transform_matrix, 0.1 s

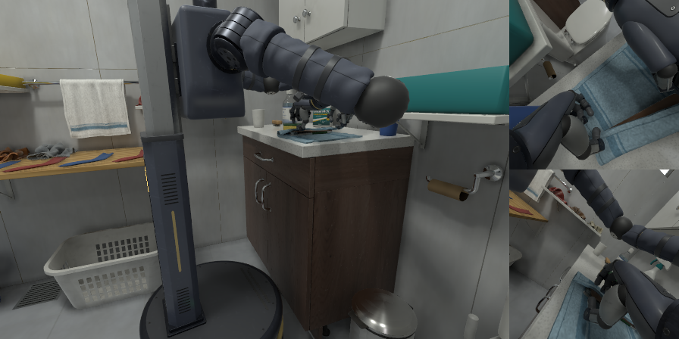R 371 2 907, 3 48 -88, 4 88 48, 13, tips 17 27 107, 17 67 108, 6 43 74, -10 40 66, -21 39 60. L 540 -15 900, 2 50 -86, 4 86 50, 13, tips 17 -27 107, 17 -67 108, 6 -44 74, -10 -41 66, -21 -39 59. Base. Camera -173 -810 1000, 40 88 -26, 91 -42 -3
right matrix: -0.999 0.037 0.027 0.371 0.046 0.877 0.477 0.002 -0.006 0.478 -0.878 0.907; gripper: 0.013; thumb: 0.017 0.027 0.107; index: 0.017 0.067 0.108; middle: 0.006 0.043 0.074; ring: -0.010 0.040 0.066; little: -0.021 0.039 0.060
left matrix: -0.999 0.039 0.019 0.540 0.044 0.863 0.503 -0.015 0.003 0.504 -0.864 0.900; gripper: 0.013; thumb: 0.017 -0.027 0.107; index: 0.017 -0.067 0.108; middle: 0.006 -0.044 0.074; ring: -0.010 -0.041 0.066; little: -0.021 -0.039 0.059
base: 0.000 0.000 0.000

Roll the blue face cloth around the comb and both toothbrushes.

right matrix: -0.999 0.031 0.020 0.369 0.036 0.910 0.413 -0.022 -0.005 0.414 -0.910 0.908; gripper: 0.014; thumb: 0.017 0.026 0.106; middle: 0.006 0.044 0.074; little: -0.021 0.039 0.059
left matrix: -0.999 0.042 0.013 0.539 0.044 0.909 0.415 -0.038 0.006 0.416 -0.910 0.903; gripper: 0.014; thumb: 0.017 -0.026 0.107
